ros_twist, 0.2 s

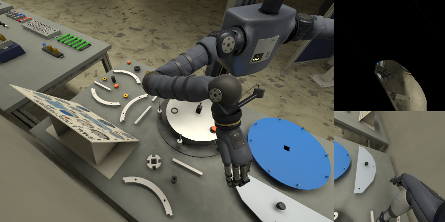R 478 -441 203, 0 0 -100, 100 -1 0, 96, tips 15 -12 123, 21 106 124, 4 106 125, -13 107 122, -28 104 102. L 451 356 177, 0 0 -100, 51 86 0, 33, tips 14 -23 124, 23 -71 125, 6 -71 125, -10 -40 66, -21 -39 60. Base. Camera 547 -671 641, -55 24 -80, 38 92 1

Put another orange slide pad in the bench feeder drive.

right_twist: {linear: {x: -0.001, y: -0.002, z: 0.000}, angular: {x: 0.00, y: 0.00, z: 0.00}}
right_gripper: {position: 0.096}
right_thumb: {thumb_x: 0.000, thumb_y: 0.000, thumb_z: 0.000}
right_index: {index_x: 0.000, index_y: 0.000, index_z: 0.000}
right_middle: {middle_x: 0.000, middle_y: 0.000, middle_z: 0.000}
right_ring: {ring_x: 0.000, ring_y: 0.000, ring_z: 0.000}
right_little: {little_x: 0.000, little_y: 0.000, little_z: 0.000}
left_twist: {linear: {x: 0.000, y: 0.000, z: 0.000}, angular: {x: 0.00, y: 0.00, z: 0.00}}
left_gripper: {position: 0.033}
left_thumb: {thumb_x: 0.000, thumb_y: 0.000, thumb_z: 0.000}
left_index: {index_x: 0.000, index_y: 0.000, index_z: 0.000}
left_middle: {middle_x: 0.000, middle_y: 0.000, middle_z: 0.000}
left_ring: {ring_x: 0.000, ring_y: 0.000, ring_z: 0.000}
left_little: {little_x: 0.000, little_y: 0.000, little_z: 0.000}
cmd_vel: {linear: {x: 0.000, y: 0.000}, angular: {z: -0.58}}
